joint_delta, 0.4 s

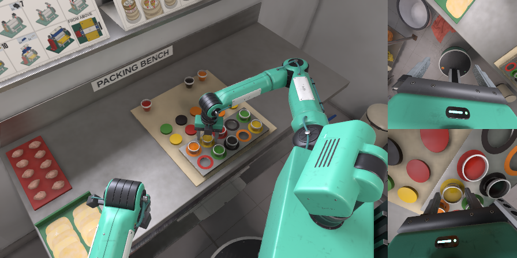R joints 56 76 -67 125 -102 87 -58, 436 -373 54, 0 0 -100, -96 -27 0, 62. L joints 101 40 -84 116 -76 98 -102, 482 134 261, 0 0 -100, 0 -100 0, 110. Torso joints 639. Base. Camera 261 348 1083, 19 -57 -80, -94 -35 3

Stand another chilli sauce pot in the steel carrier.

R560473544449552578467508 L500500500499500500499500 B500500500
